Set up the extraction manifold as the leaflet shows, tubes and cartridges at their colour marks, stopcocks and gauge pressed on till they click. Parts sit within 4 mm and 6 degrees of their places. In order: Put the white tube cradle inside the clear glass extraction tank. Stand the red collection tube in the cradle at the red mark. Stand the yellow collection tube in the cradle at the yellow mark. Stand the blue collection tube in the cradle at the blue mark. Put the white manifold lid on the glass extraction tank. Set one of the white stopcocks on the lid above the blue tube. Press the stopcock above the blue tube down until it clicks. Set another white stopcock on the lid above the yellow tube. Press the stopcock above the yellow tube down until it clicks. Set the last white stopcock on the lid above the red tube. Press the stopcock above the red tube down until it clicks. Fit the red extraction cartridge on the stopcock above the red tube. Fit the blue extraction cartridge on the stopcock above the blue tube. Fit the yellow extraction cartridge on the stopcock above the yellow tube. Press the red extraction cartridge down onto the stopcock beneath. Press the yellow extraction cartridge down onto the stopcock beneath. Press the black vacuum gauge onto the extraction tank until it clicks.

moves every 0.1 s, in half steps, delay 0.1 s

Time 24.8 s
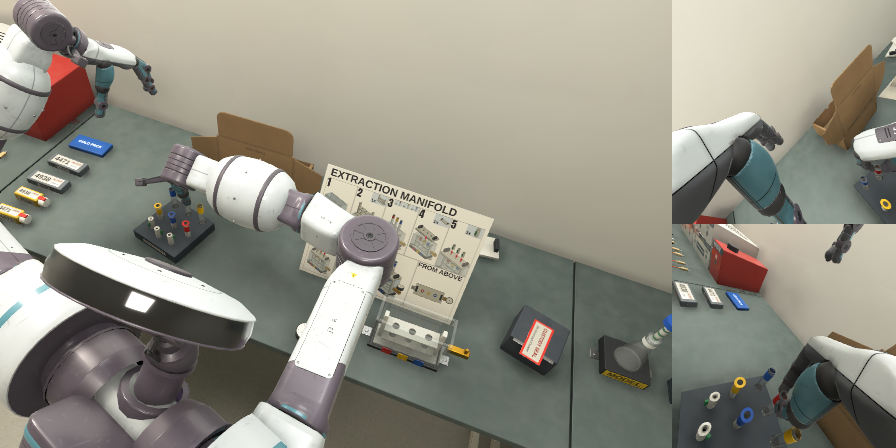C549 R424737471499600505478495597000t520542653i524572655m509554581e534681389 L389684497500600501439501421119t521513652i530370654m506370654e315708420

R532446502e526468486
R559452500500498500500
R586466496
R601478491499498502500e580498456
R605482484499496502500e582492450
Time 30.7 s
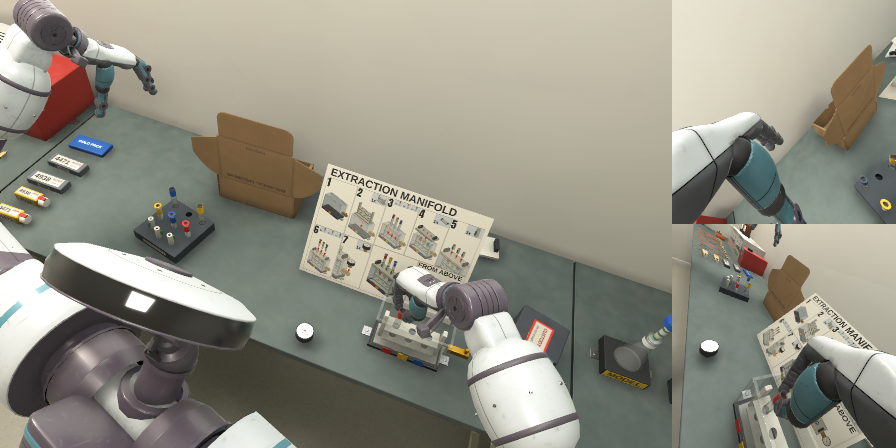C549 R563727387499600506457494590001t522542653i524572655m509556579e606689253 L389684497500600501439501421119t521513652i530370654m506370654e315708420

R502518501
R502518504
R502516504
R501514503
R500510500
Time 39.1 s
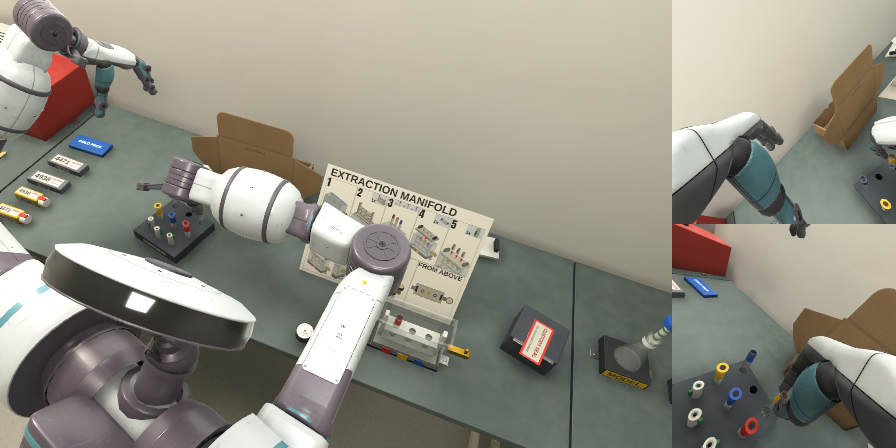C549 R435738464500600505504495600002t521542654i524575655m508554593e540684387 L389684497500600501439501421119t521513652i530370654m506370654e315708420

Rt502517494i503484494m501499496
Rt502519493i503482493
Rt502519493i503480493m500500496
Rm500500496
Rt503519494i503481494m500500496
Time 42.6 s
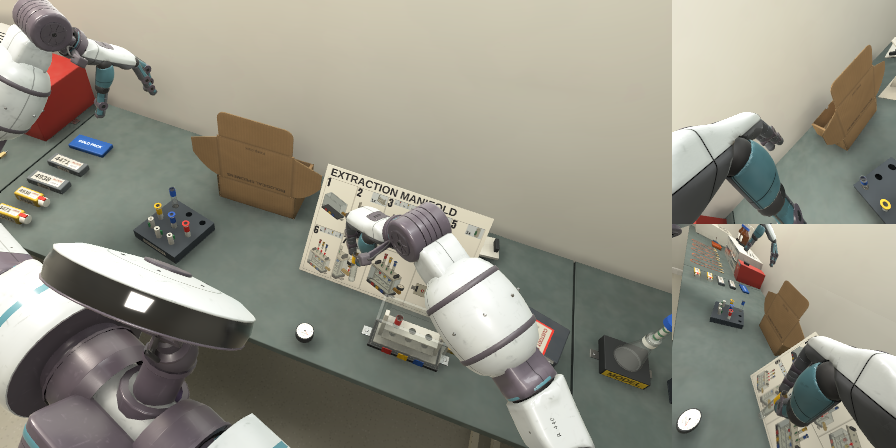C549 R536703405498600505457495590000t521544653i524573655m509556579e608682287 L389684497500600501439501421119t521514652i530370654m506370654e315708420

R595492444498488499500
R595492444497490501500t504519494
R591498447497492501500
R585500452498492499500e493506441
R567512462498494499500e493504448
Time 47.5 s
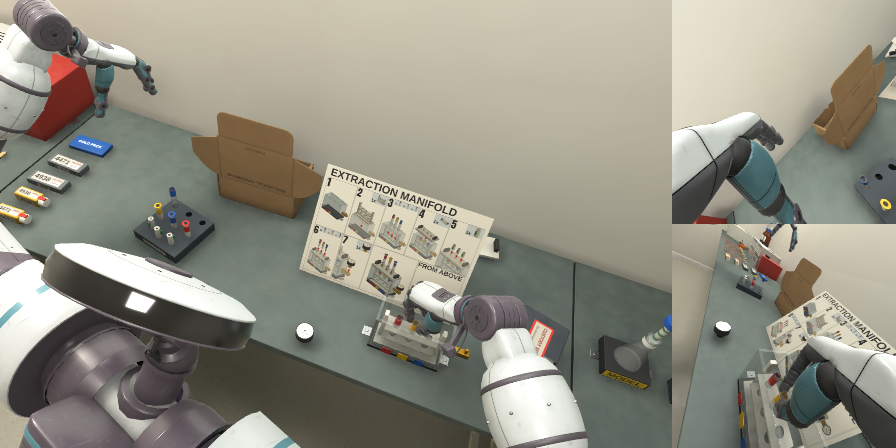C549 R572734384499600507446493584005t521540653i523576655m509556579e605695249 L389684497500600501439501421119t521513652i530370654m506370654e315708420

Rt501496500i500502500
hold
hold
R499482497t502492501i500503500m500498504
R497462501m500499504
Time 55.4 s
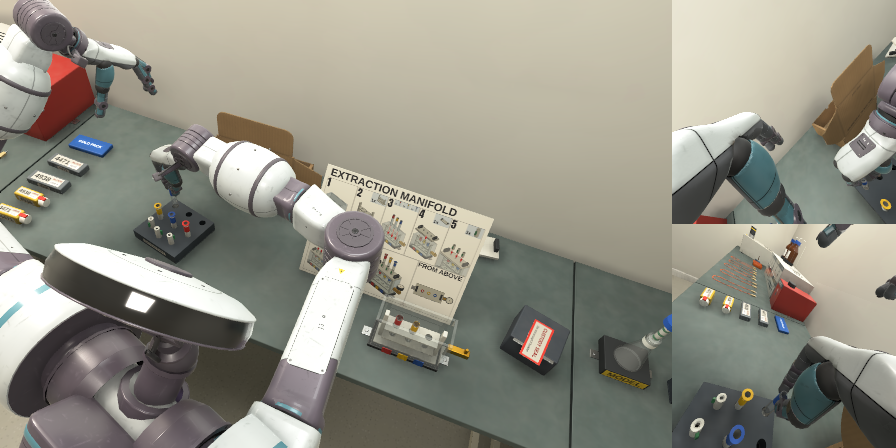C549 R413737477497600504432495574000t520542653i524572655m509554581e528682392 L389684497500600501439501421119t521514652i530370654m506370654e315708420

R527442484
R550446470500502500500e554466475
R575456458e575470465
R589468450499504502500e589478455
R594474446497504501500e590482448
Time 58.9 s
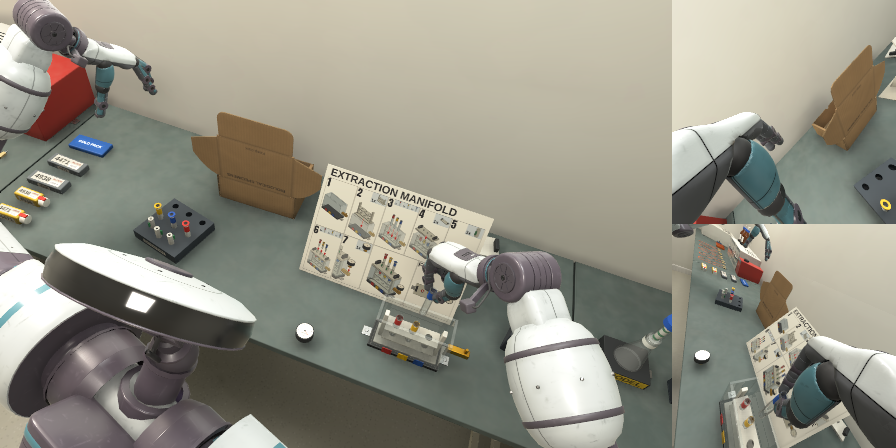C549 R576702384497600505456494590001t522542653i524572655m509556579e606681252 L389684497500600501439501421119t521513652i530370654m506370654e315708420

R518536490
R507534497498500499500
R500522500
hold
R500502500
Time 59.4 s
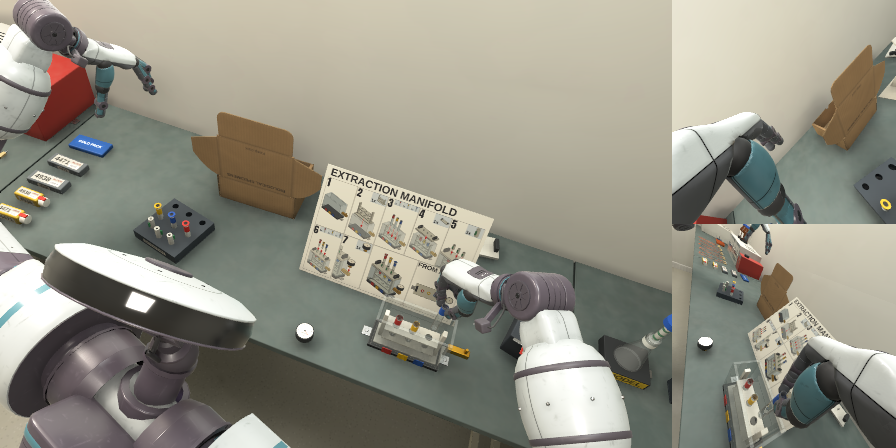C549 R581710381497600505457495590001t522542653i524572655m509556579e604683247 L389684497500600501439501421119t521513652i530370654m506370654e315708420

hold
hold
hold
R498510499
R499522497503500499500
R502530497
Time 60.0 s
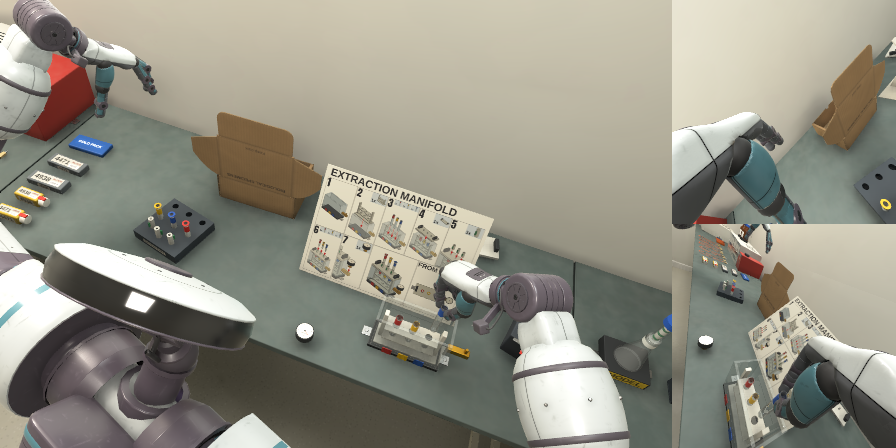C549 R581712381498600505457495590001t522542653i524572655m509556579e604684247 L389684497500600501439501421119t521514652i530370654m506370654e315708420

R502530497503500499500
R501530498503500499500
R498530499503500499500
R498526499
R500520500
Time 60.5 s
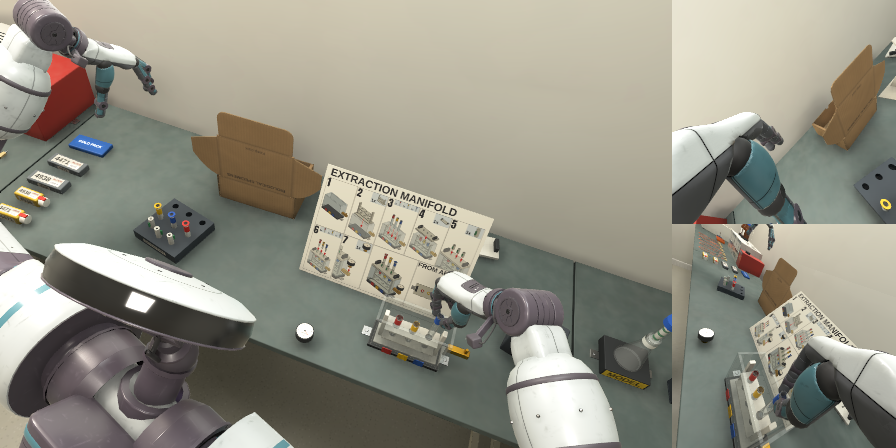C549 R582720380498600507457493590001t522542653i524572655m509556579e604687244 L389684497500600501439501421119t521513652i530370654m506370654e315708420

hold
R500504500
hold
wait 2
R498510499501500498500
R497522498
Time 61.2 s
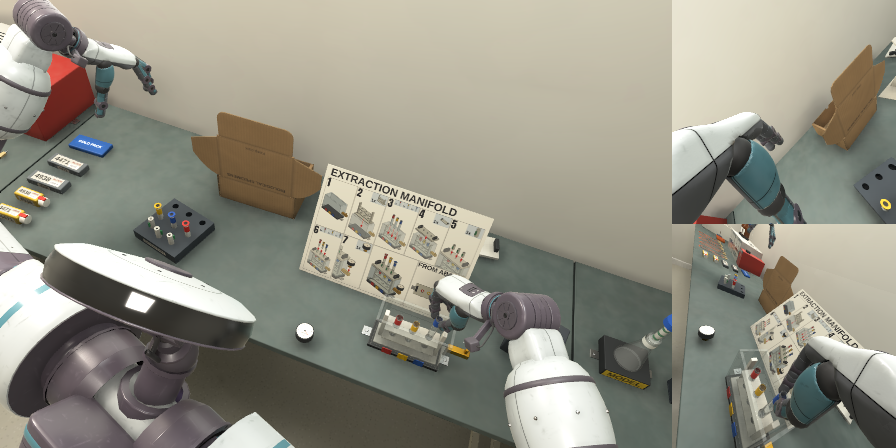C549 R582722380498600507457493590001t522542653i524572655m509556579e603687243 L389684497500600501439501421119t521514652i530370654m506370654e315708420

R498528499501500498500e498500489
R500526500
R500520500
R500518500
R500516500
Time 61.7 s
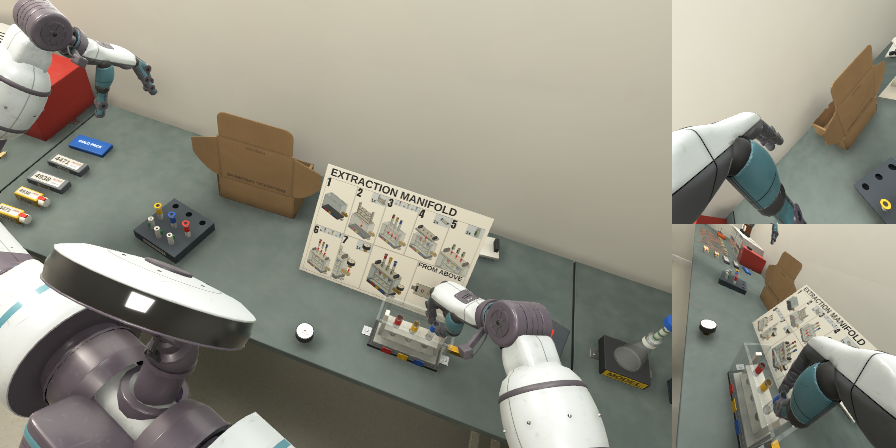C549 R581728380499600508457492590001t522542653i524572655m509556579e603688242 L389684497500600501439501421119t521513652i530370654m506370654e315708420

R498516499
R500516500
R500514500
R500508500
hold
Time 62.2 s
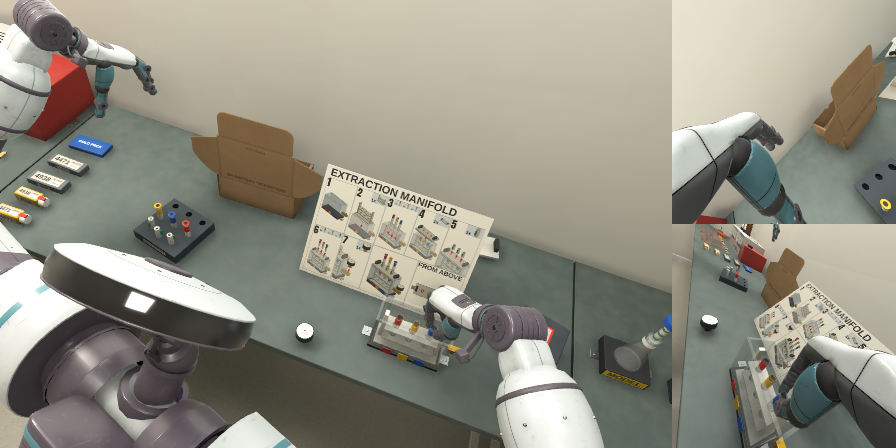C549 R581732380499600508456492590001t522542653i524572655m509556579e603689242 L389684497500600501439501421119t521514652i530370654m506370654e315708420

hold
Rt502515495i502486495
Rt501505499i501495499
Rt500499500i500501500
hold
hold
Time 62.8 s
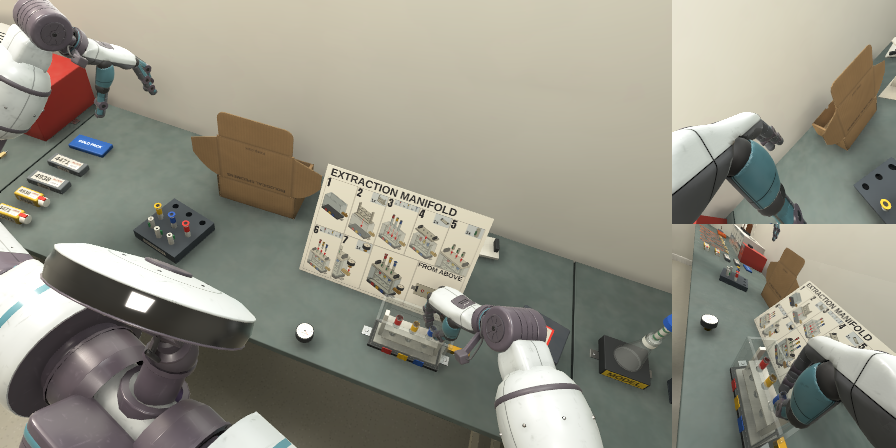C549 R581733380499600508456492590003t522541653i524573655m509556579e603689242 L389684497500600501439501421119t521514652i530370654m506370654e315708420

Rt501499500i500501500
Rt501497500i500503500
Rt500496500i499504500
hold
Ri499501500
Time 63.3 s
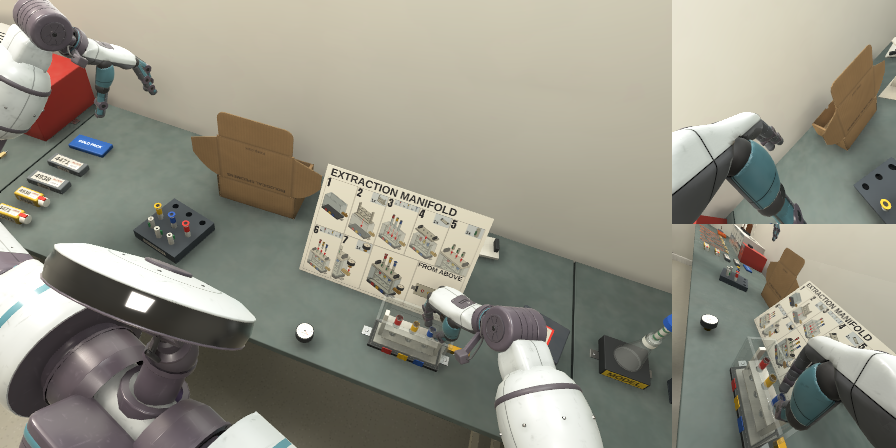C549 R581732380500600508456492590007t522539653i524576655m509556579e603689242 L389684497500600501439501421119t521513652i530370654m506370654e315708420

Rt501497500
Ri500499500
hold
Rt501497500
hold
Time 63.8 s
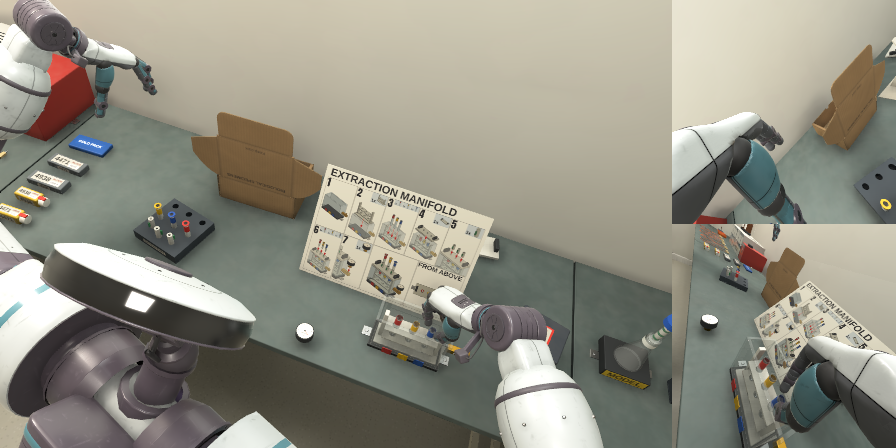C549 R581732380500600508456493590008t522538653i523577655m509556579e603689242 L389684497500600501439501421119t521514652i530370654m506370654e315708420

hold
hold
R500480500t501495501i500503500m500500502
R503460499t501490501i499507499m500498505
R521450504500504500500t500489501i499510500m500498510
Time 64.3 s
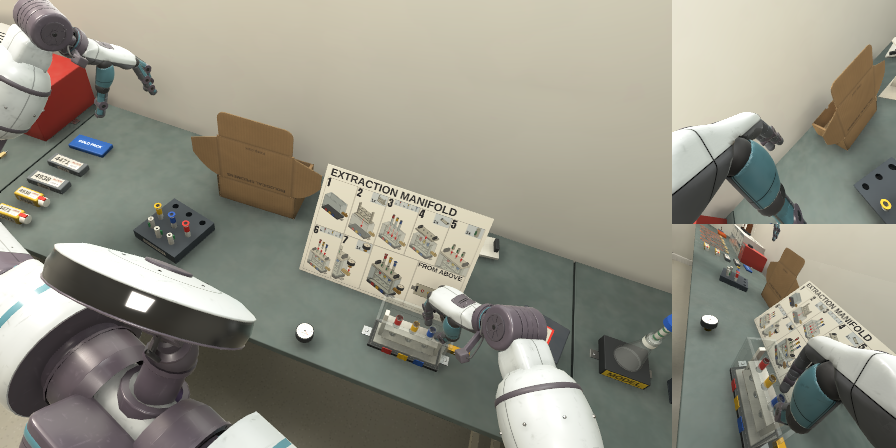C549 R581731380499600508456493590010t522536653i523577655m509556579e603689242 L389684497500600501439501421119t521513652i530370654m506370654e315708420

R546452510499508502500t499491500i498511499m500499505
R574468521497512505500t499491500i499511500m500498505e507488519
R595484530496518507500t499491500i499511500m500499504
R601494539496522507500t499490500i499511500
R598498547496524507500t500489500i500511500m500501504
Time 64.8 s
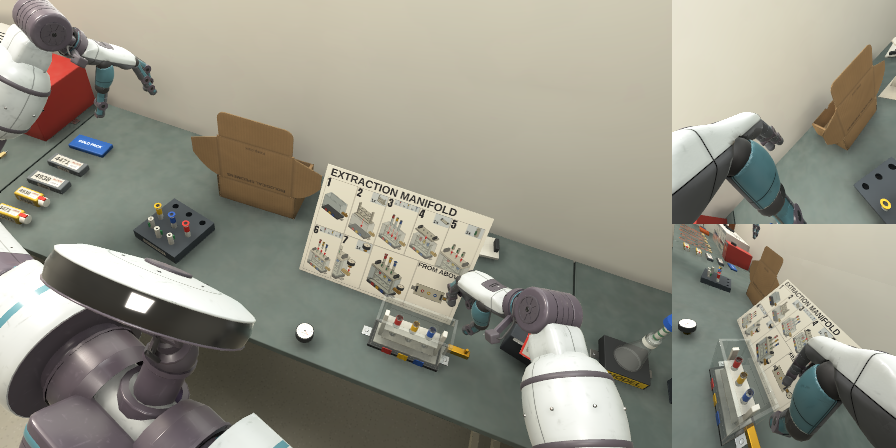C549 R596721384497600506465493593031t521522653i522593655m509553588e604686247 L389684497500600501439501421119t521514652i530370654m506370654e315708420

R592502557496524507500t500488500i500511500e514496564
R584506568496524507500t500488500i500512500m500501502e515494574
R574510581497524505500t500491500i500510500e512496581
R563514588497524505500e510500587
R550516596498524506500e507498593
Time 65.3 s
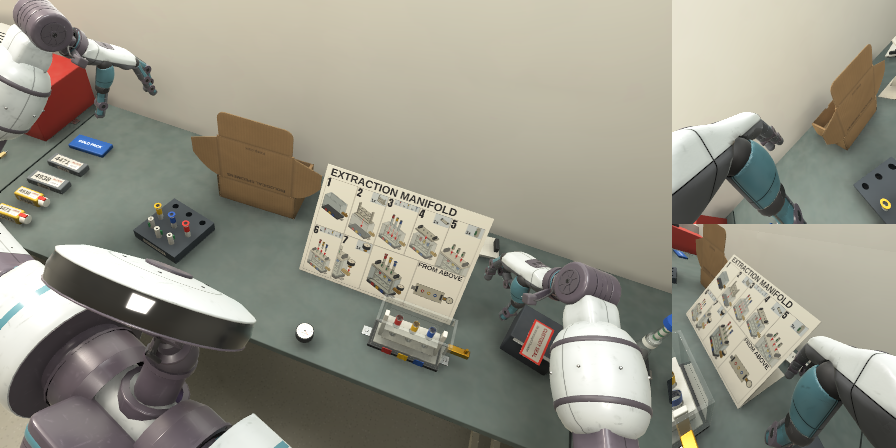C549 R619722401489599503487495599057t521505653i521610655m509554593e608686265 L389684497500600501439500421119t521513652i530370654m506370654e315708420

R540524597497522505500e502506594
R534520603501520503500e498504599
R528526604501518503500e495504601
R526530604501516503500e489506602
R524530603501514503500e484506606
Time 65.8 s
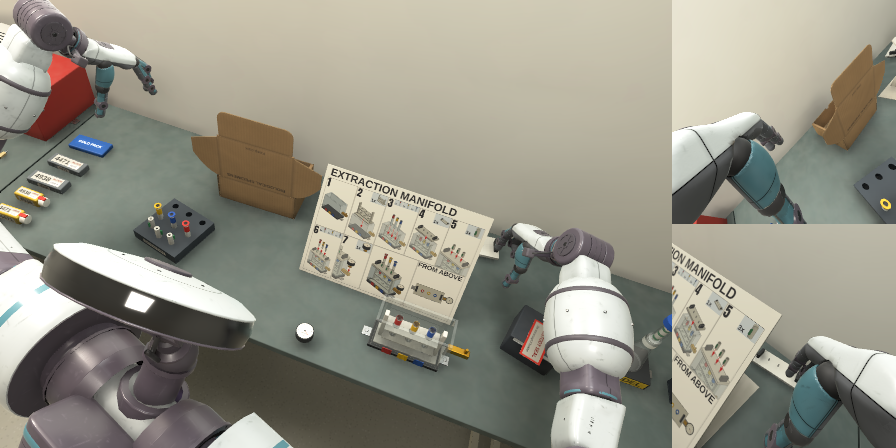C549 R630726427483598503506497600060t521503653i521613655m509554593e608687292 L389684497500600501439501421119t521514652i530370654m506370654e315708420

R525532602502512501500e478510609
R527536598500512500500e469514611
R530536590500510500500e461516608
R527540579500508500500e457518603
R524542563e458516587
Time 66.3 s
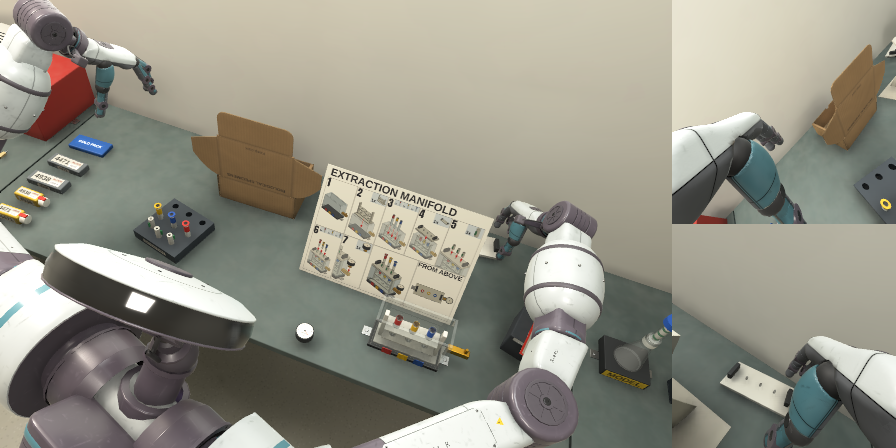C549 R637735454480598505517499599060t521503653i521613655m509554593e600690323 L389684497500600501439501421119t521513652i530370654m506370654e315708420

R517542544501504498500
R509536523
R503528507
R502516501
R500506500501500498500
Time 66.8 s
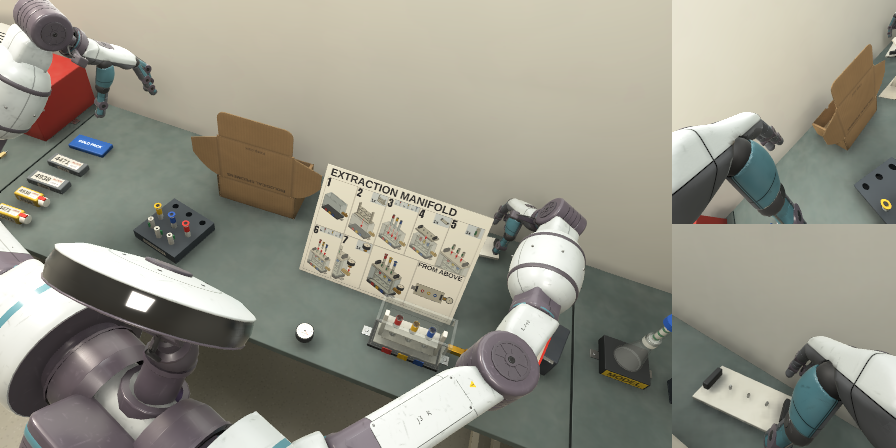C549 R641744464479598505520499598060t521503653i521613655m509554593e593694338 L389684497500600501439501421119t521514652i530370654m506370654e315708420

hold
hold
hold
hold
R487498501
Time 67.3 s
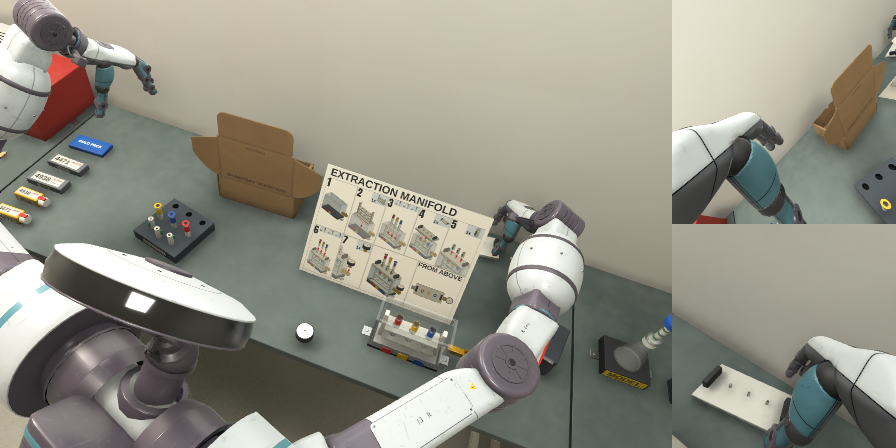C549 R641745464480598506520498598060t521503653i521613655m509554593e593694337 L389684497500600501439501421119t521513652i530370654m506370654e315708420

R473498504
R474498507
R482498510
R490498508
hold
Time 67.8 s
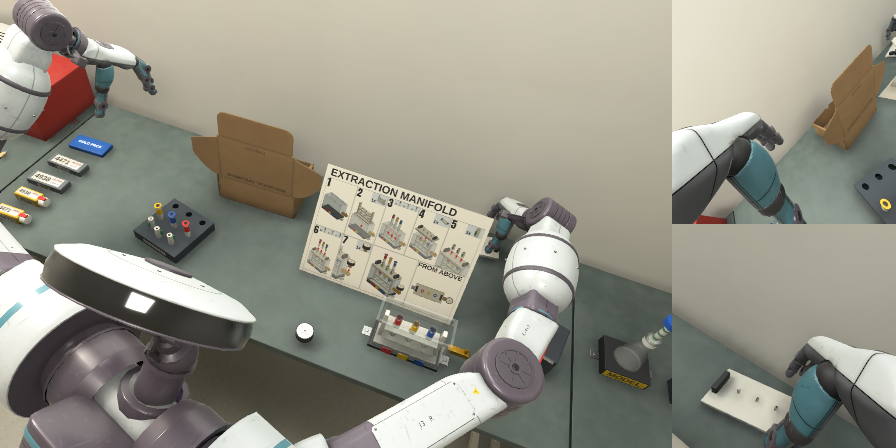C549 R636745466480598506520498598060t521503653i521613655m509554593e594695335 L389684497500600501439501421119t521514652i530370654m506370654e315708420

hold
hold
hold
hold
R493508500501500506500
R487516501502500511500
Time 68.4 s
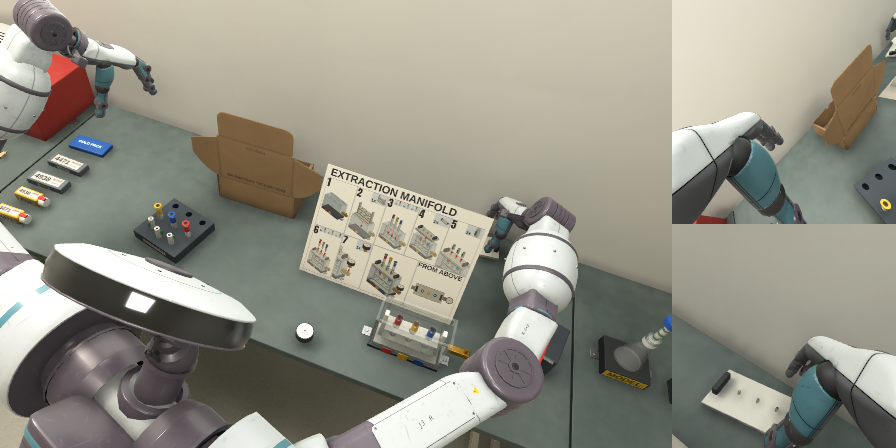C549 R636745466480598506520498598060t521503653i521613655m509554593e594694336 L389684497500600501439501421119t521513652i530370654m506370654e315708420

R485522502504500517500
R481526504504500519500
R479528503504500519500
R479526503503500518500
R482528503504500517500e495518508
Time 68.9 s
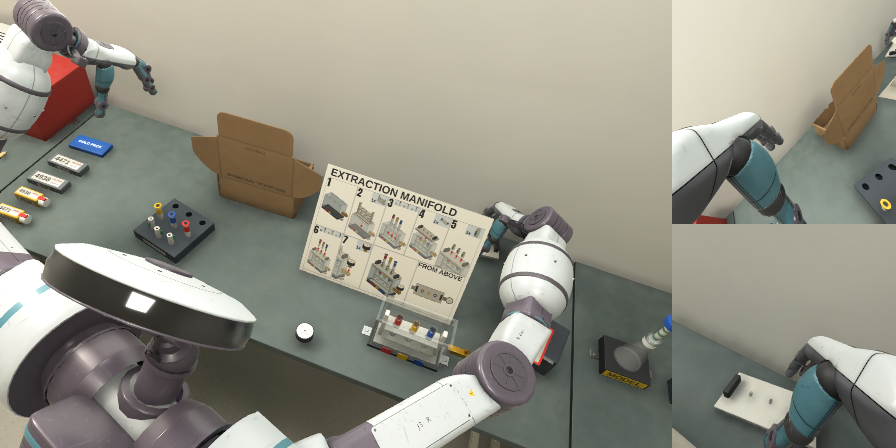C549 R631750466466594509520498598060t521503653i521613655m509554593e593701337 L389684497500600501439501421119t521514652i530370654m506370654e315708420

R485530505504500512500
R493530500501500506500
R496522500
R500510500
hold
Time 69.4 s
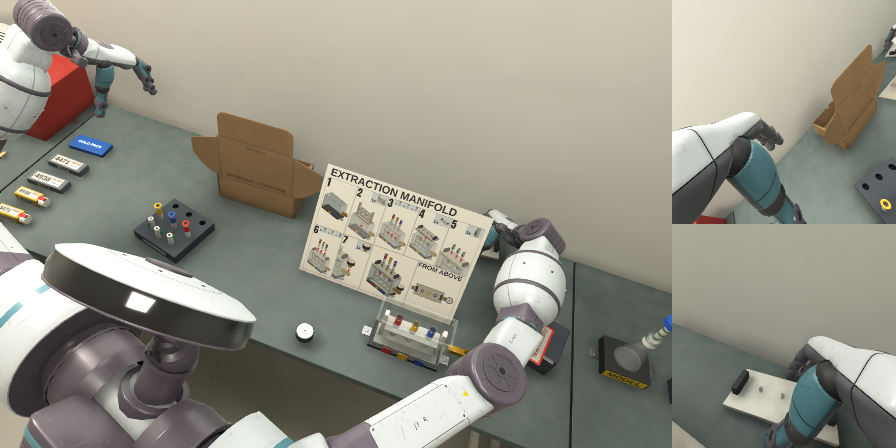C549 R627757467458590510520498598060t521503653i521613655m509554593e591705338 L389684497500600501439501421119t521513652i530370654m506370654e315708420

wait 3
Rt501503500i500497500
Rt501505500i500496500
Rt500505500i500496500
Rt500505500i500496500
Rt500504500i500496500
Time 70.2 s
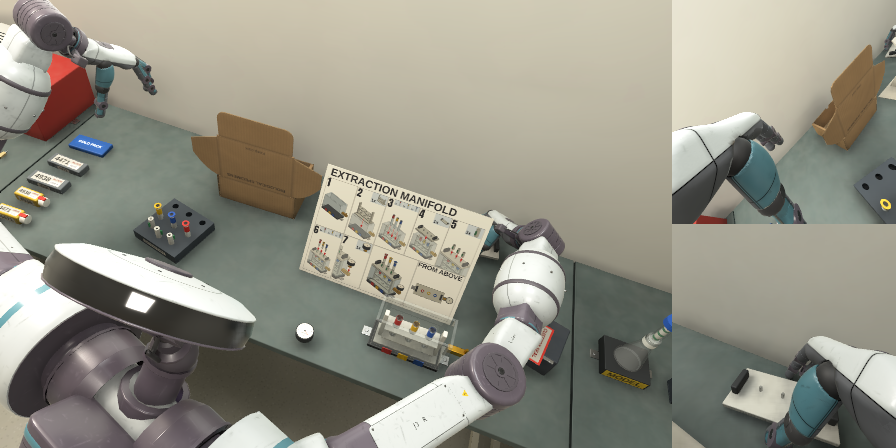C549 R627758467458590510520498598055t522507653i522609655m509554593e591705338 L389684497500600501439501421119t521513652i530370654m506370654e315708420

Rt500504500i500496500
Rt500504500i500496500
Rt500499500i500496500
Rt500499500i499500500
Rt500511500i501490500m500500498
Rt501523498i502479498m500500496
Rt502531496i504470496
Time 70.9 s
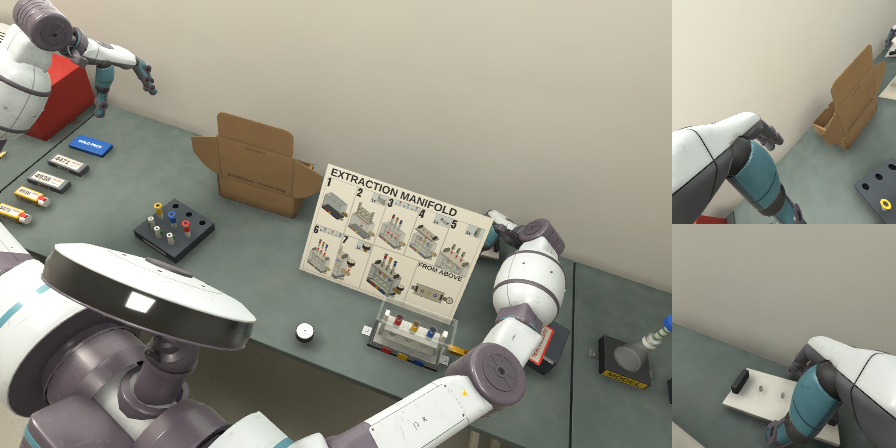C549 R627758467458590510520498598048t522510653i521604655m509554592e591705338 L389684497500600501439501421119t521514652i530370654m506370654e315708420

Rm500500496
Rt502531495i504469495m500500496
R500500500i503469495m500500496
Rm500500496
hold
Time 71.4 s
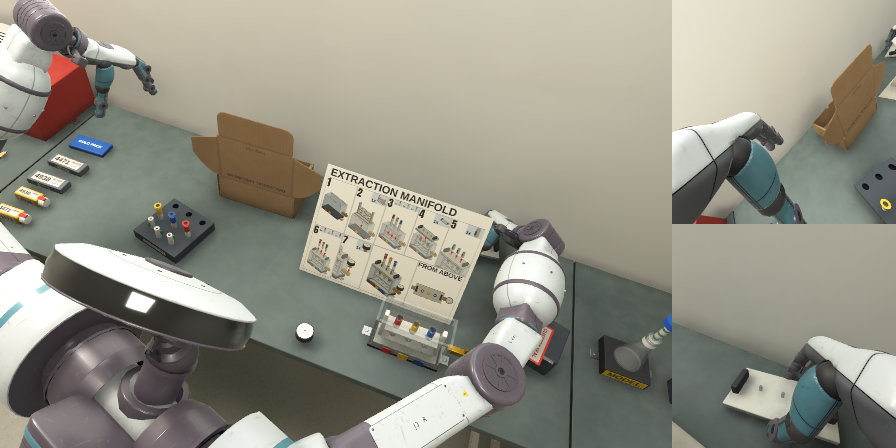C549 R627758467458590510520498598045t522513653i522603655m509554585e591705338 L389684497500600501439501421119t521514652i530370654m506370654e315708420

Rm500500496
hold
R501490498m500500497
R501472498m500501497
R502446494
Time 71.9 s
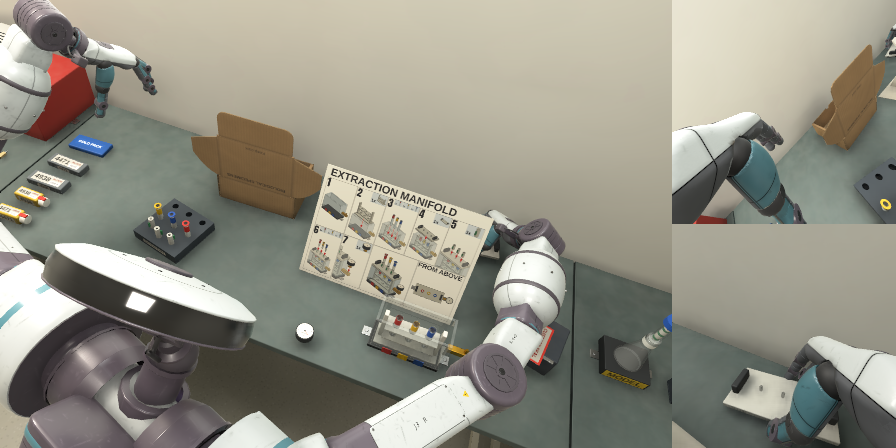C549 R627757467458590510520498598045t522513653i521603655m509554580e591705338 L389684497500600501439501421119t521513652i530370654m506370654e315708420

R501422484
R502408475500502500500
R504402472500504500500e526452455
R501396472501506503500e524448459
R501394472e518446464
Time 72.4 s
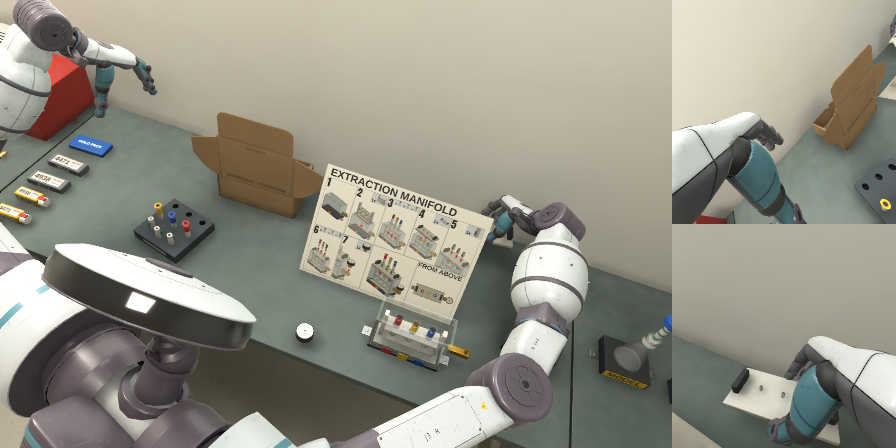C549 R628734462458590511522498598045t521513653i521603655m509555579e597696330 L389684497500600501439501421119t521513652i530370654m506370654e315708420

R500394474500504500500
R500396474498504499500
R499396476500504500500
R499396476500504500500e505446477
R495396475500504500500
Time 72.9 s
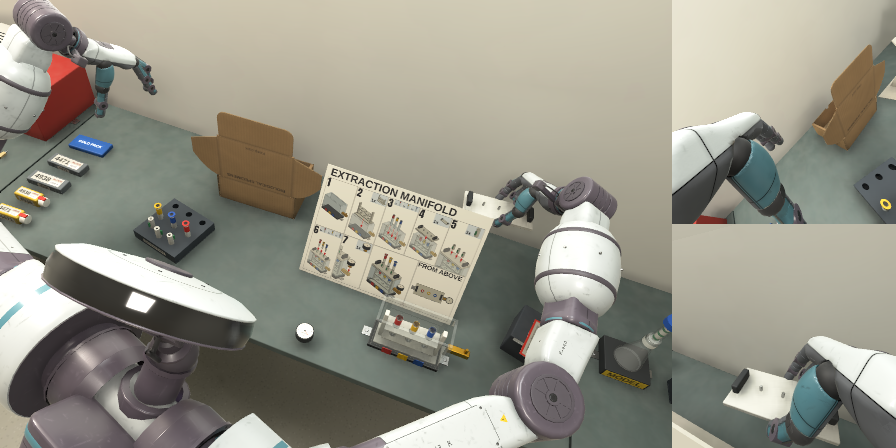C549 R628706454459590513526498596045t521513653i521603655m509555579e601683321 L389684497500600501439501421119t521514652i530370654m506370654e315708420

R492394476500504500500
R485398471500504500500
R476402468e503450469
R461422456500502500500
R445452441500504500500
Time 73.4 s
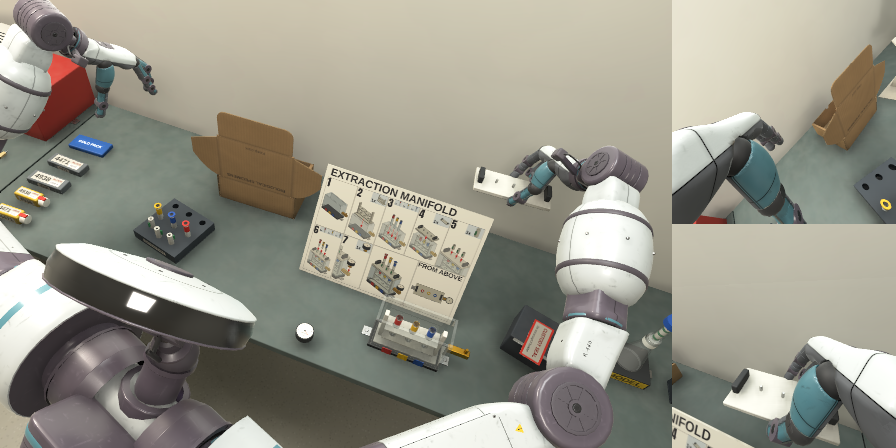C549 R623679447460590515530498595045t521513653i521603655m509555579e602670313 L389684497500600501439501421119t521514652i530370654m506370654e315708420

R437492431
R437522428499502502500e519518403
R438544430e513522402
R443556430499500502500e510524407
R445562429499500502500e506530409
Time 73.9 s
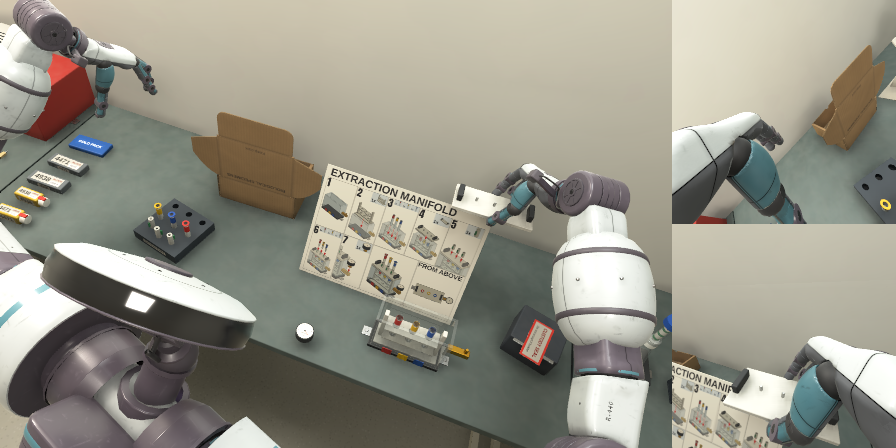C549 R607682428461591516533498595045t521513653i521603655m509555579e607670289 L389684497500600501439501421119t521513652i530370654m506370654e315708420

R449562432e502530411
R452562431499500502500e499530416
R452564431e496526421
R452566431499500502500e492528419
R454564430e489524424
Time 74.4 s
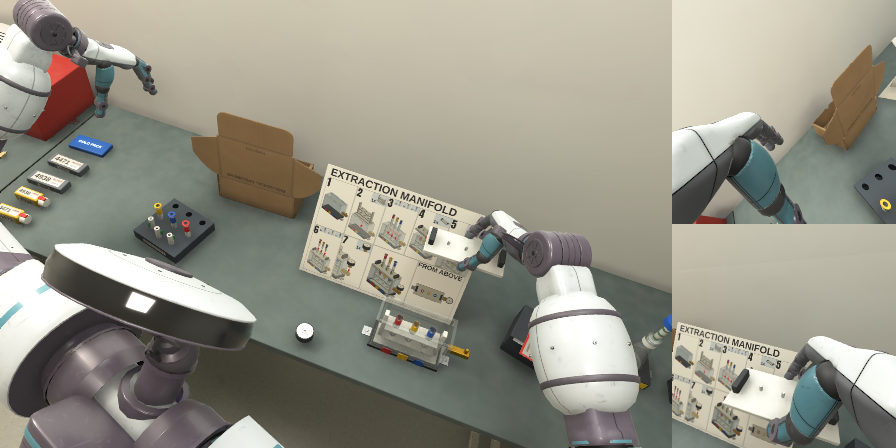C549 R593700409461591516533498594045t521513653i521603655m509555579e608678266 L389684497500600501439501421119t521514652i530370654m506370654e315708420

R458564433499500502500e487522428
R462558437e486518434
R467550448
R473542457
R478534467
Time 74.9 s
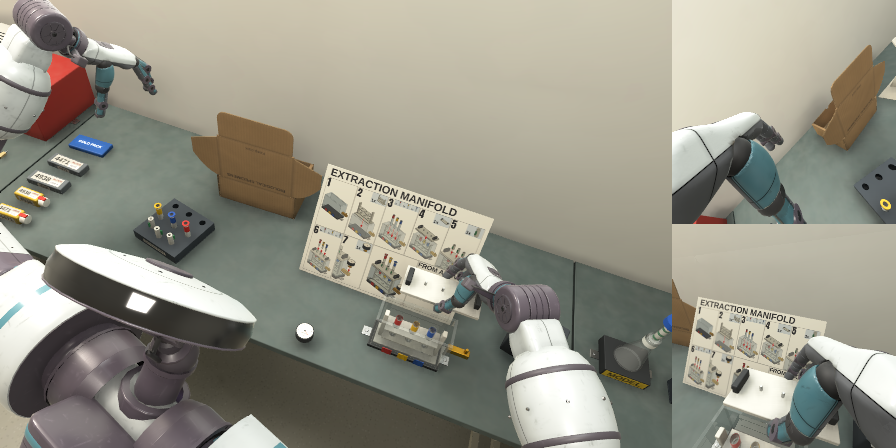C549 R583716392461591516534498594045t521513653i521603655m509555579e604683246 L389684497500600501439501421119t521514652i530370654m506370654e315708420

R485524476
R491514485
hold
hold
hold
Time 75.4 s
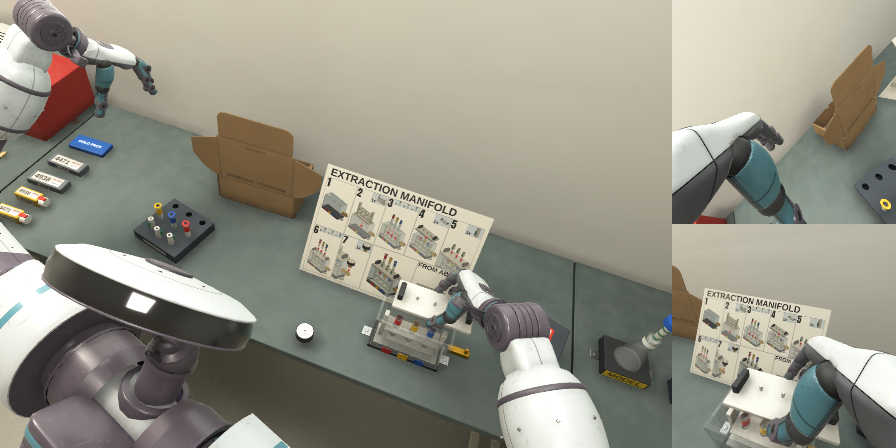C549 R580720388461591516534498594045t521513653i521603655m509555579e602685240 L389684497500600501439501421119t521513652i530370654m506370654e315708420

hold
hold
R488504492
R477510488499500502500
R472512484
R472512484501500503500
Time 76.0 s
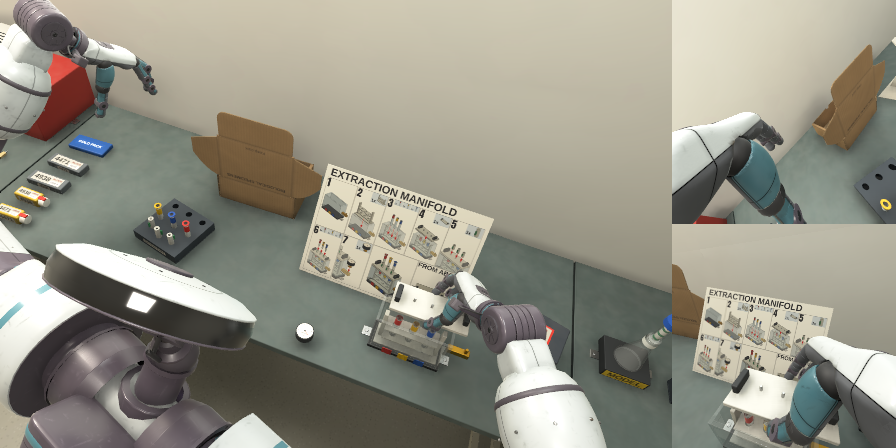C549 R578722386460590515534499594045t521513653i521603655m509555579e602686239 L389684497500600501439501421119t521513652i530370654m506370654e315708420

R478510486
R485506490
R492506495
R497510498
R500512500
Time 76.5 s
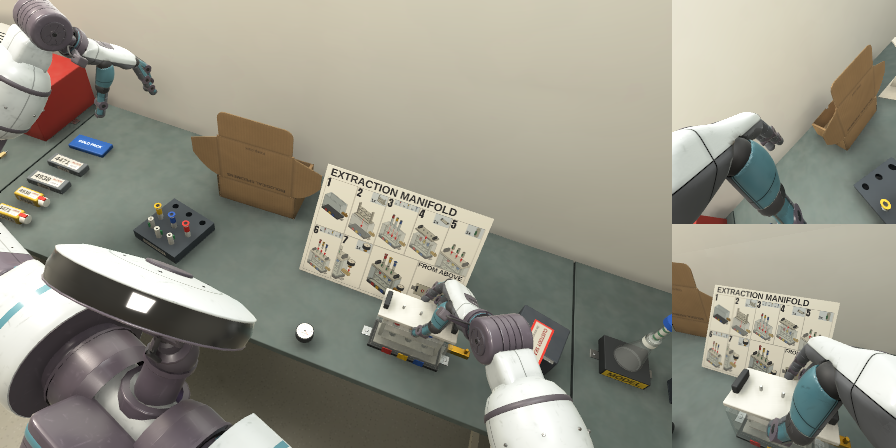C549 R573724383459590516534499594045t521513653i521603655m509555579e601687236 L389684497500600501439501421119t521514652i530370654m506370654e315708420

R502512501
R500512500
R500510500
R500506500
hold
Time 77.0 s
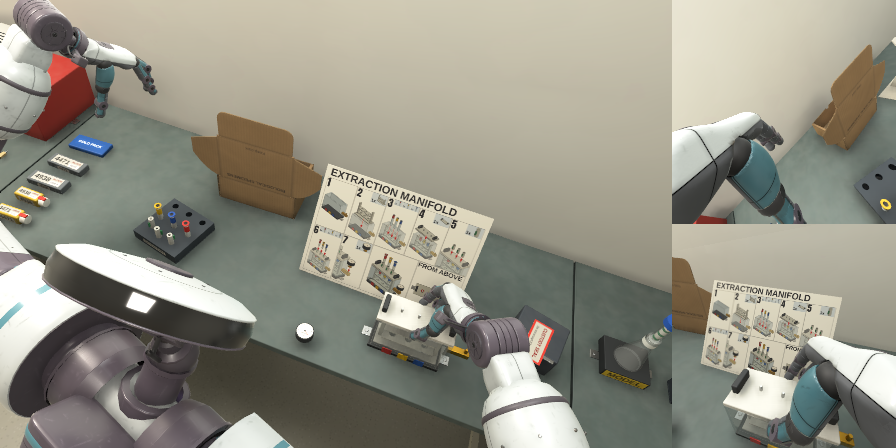C549 R573728383459590516534499594046t521513653i521603655m509555579e601688236 L389684497500600501439501421119t521513652i530370654m506370654e315708420

hold
hold
hold
R500500500500500500500
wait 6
Rt503531496m500501500
Rt502522498i502478498
Rt501506500i501494500m500500501
R500502500t500499500i500501500m500499500
hold
R500502500497500501500i500501500
Rt499500500
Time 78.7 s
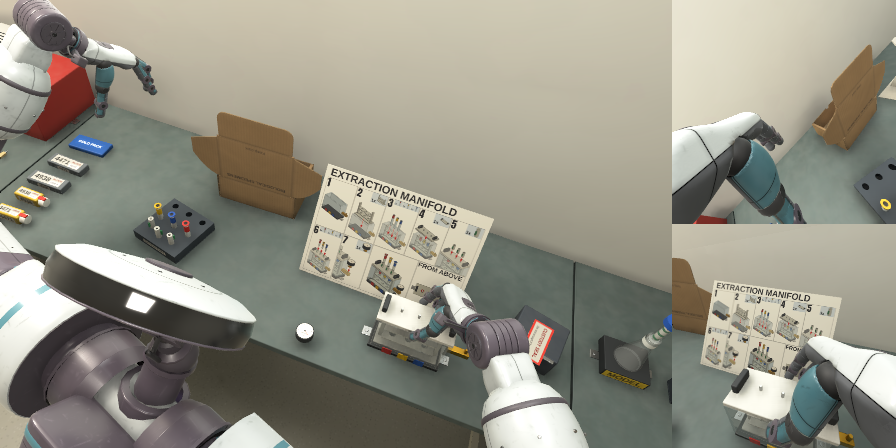C549 R573728383459590516534498594049t522511653i521604655m509555579e601688235 L389684497500600501439501421119t521514652i530370654m506370654e315708420

R500500500500500500500t500497500i500503500
R500500500t500493500i500507500m500499505
Rt500491500i500510500m500500507
Rt500494500i500505500m500501509
Rt500498500i500501500m500500508
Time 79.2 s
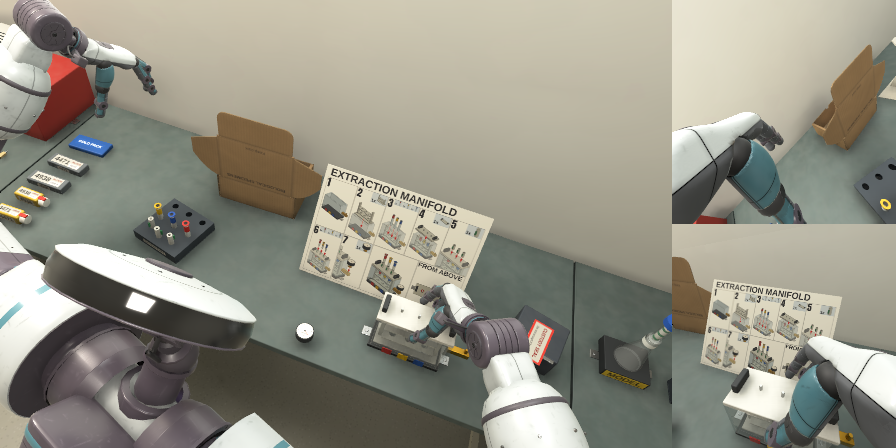C549 R573728383459590516534499594057t522505653i521611655m509554582e601688236 L389684497500600501439501421119t521513652i530370654m506370654e315708420

Rt500501500m500500507
Rm500499505
hold
hold
R500484500
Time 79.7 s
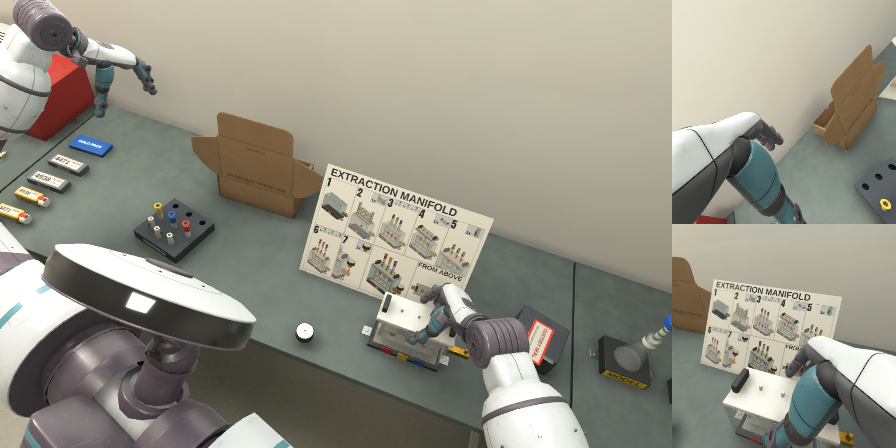C549 R573728383459590516534499594060t522503653i521613655m509554592e601688236 L389684497500600501439501421119t521513652i530370654m506370654e315708420

R500468500
R500452500
R500446500
R499448502
R499456502
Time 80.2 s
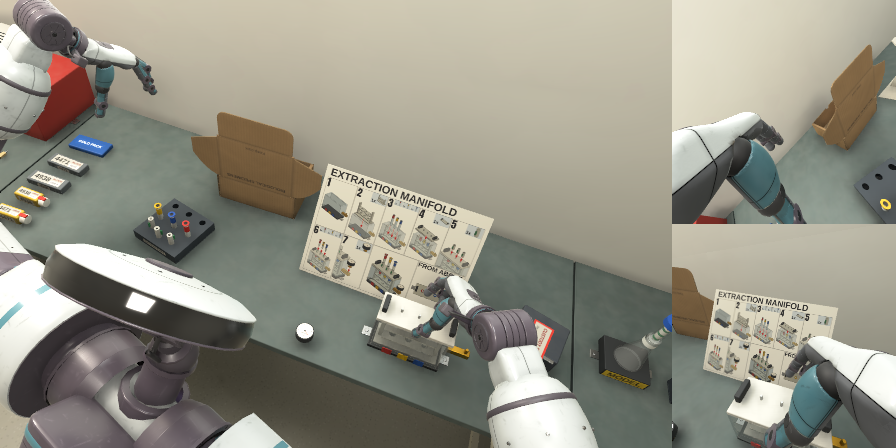C549 R573719383459590516534499594059t522503653i521613655m509554593e601686236 L389684497500600501439501421119t521513652i530370654m506370654e315708420

R500466500
R502478501
R500488500
hold
hold
